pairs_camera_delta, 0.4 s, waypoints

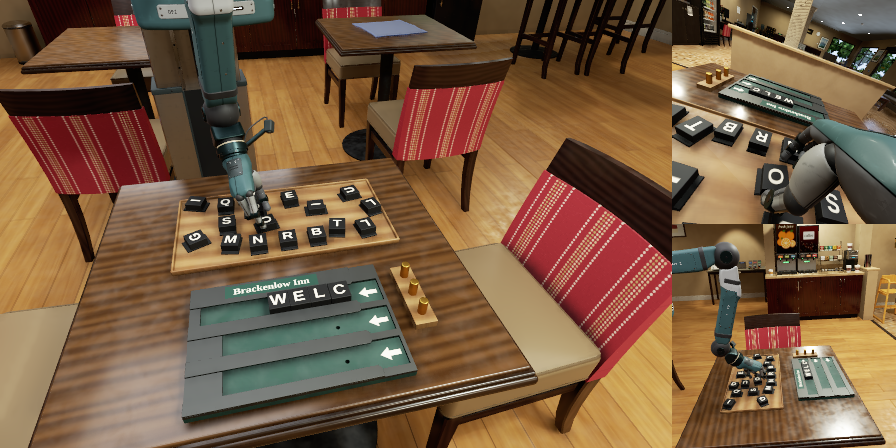R -157 -20 882, 36 73 58, -1 62 -78, 32, tips 15 15 124, 15 79 125, 6 44 74. Camera 1328, 1 -78 -62

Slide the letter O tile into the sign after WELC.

position x=+0 y=+7 z=+5 rotation rx=+0.2 ry=-0.1 rz=+0.0 grip=-9 thumb thumb_x=+1 thumb_y=+7 thumb_z=+0 index index_x=+0 index_y=-8 index_z=+0 middle middle_x=+0 middle_y=+0 middle_z=+0
